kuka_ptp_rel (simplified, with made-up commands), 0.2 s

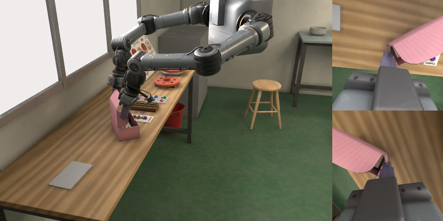R joints 79 26 -92 76 -61 -12 99, 621 -105 138, 28 20 -94, 59 -80 1, 1. L joints 75 24 -84 72 -65 -15 93, 626 93 138, 27 -21 -94, -63 -78 0, 1. Torso joints 495. Base. Camera 916 1377 767, -33 -85 -42, -93 37 -1

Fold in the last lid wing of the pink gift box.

R: PTP_REL {A1 -1.27, A2 -2.04, A3 2.06, A4 0.73, A5 -3.33, A6 -6.47, A7 14.55}
R: GRIP(0.0)
L: PTP_REL {A1 -1.39, A2 -1.47, A3 1.89, A4 1.80, A5 -2.39, A6 -7.24, A7 14.86}
L: GRIP(0.0)
